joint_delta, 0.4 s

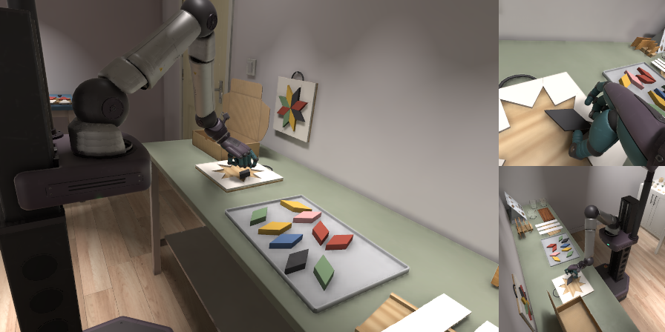R joints -16 52 18 104 87 -52 -15, 558 149 53, 27 10 -96, 56 -82 8, 31, tips 16 15 108, 16 79 109, 6 43 75, -10 40 66, -21 39 60. Torso joints 716. Base. Camera -48 -748 465, 54 76 -35, 83 -55 8

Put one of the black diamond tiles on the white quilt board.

R424579492361638305523501t500500500i500500500m500500500r500500500l500500500
